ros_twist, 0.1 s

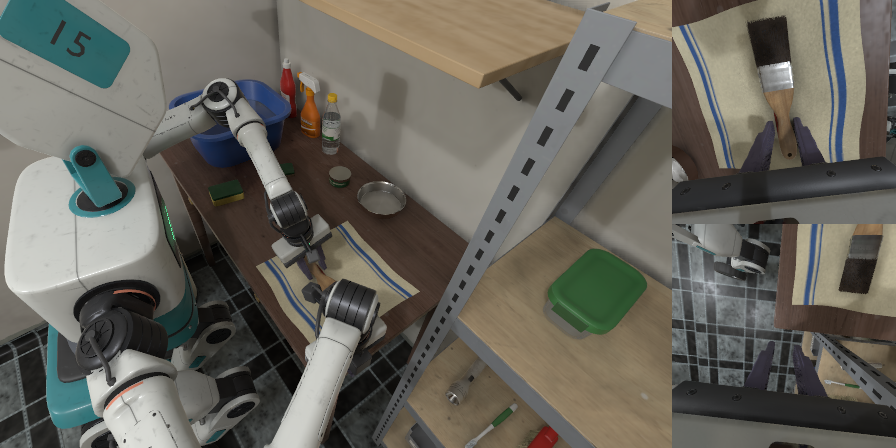R 354 -368 85, 0 0 -100, 99 14 0, 32. L 431 -83 22, 24 3 -97, -96 -14 -25, 33. Base. Camera 205 -567 769, 34 59 -73, 89 -46 5

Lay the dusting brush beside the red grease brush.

right_twist: {linear: {x: 0.000, y: 0.000, z: 0.000}, angular: {x: 0.00, y: 0.00, z: 0.00}}
right_gripper: {position: 0.032}
left_twist: {linear: {x: 0.000, y: 0.000, z: 0.000}, angular: {x: 0.00, y: 0.00, z: 0.00}}
left_gripper: {position: 0.039}
cmd_vel: {linear: {x: 0.000, y: 0.000}, angular: {z: 0.00}}
